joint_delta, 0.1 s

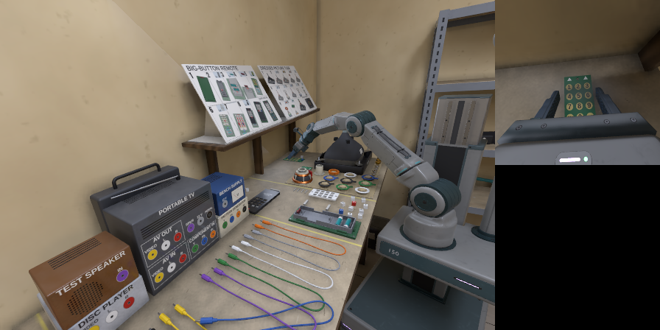R joints 103 49 -12 61 43 43 124, -118 -756 28, 14 -62 -77, -98 -21 -1, 69. Torso joints 264. Base. Camera 981 121 479, -60 -73 -33, -75 66 -9

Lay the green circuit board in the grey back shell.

R500497501505500498497500 B500500500
